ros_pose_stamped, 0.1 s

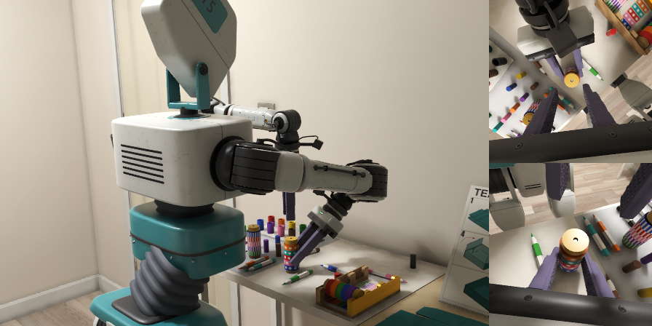R 393 -9 40, -61 35 -71, 50 87 1, 41. L 391 -2 173, 0 0 -100, -62 -78 0, 48. Base. Camera -676 -1018 618, 65 73 -20, 74 -67 -4
right_pose: {position: {x: 0.3934, y: -0.0085, z: 0.0396}, orientation: {x: -0.236, y: -0.893, z: -0.101, w: 0.369}}
right_gripper: {position: 0.0413}
left_pose: {position: {x: 0.3915, y: -0.0024, z: 0.1725}, orientation: {x: -0.944, y: 0.329, z: 0.000, w: 0.002}}
left_gripper: {position: 0.0475}
base: {forward: 0.0000, left: 0.0000, turn_left: 0.000}

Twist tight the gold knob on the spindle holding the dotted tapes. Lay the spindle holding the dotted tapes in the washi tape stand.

right_pose: {position: {x: 0.3934, y: -0.0085, z: 0.0406}, orientation: {x: -0.236, y: -0.893, z: -0.101, w: 0.369}}
right_gripper: {position: 0.0354}
left_pose: {position: {x: 0.3930, y: 0.0168, z: 0.1741}, orientation: {x: -0.964, y: 0.268, z: 0.002, w: 0.000}}
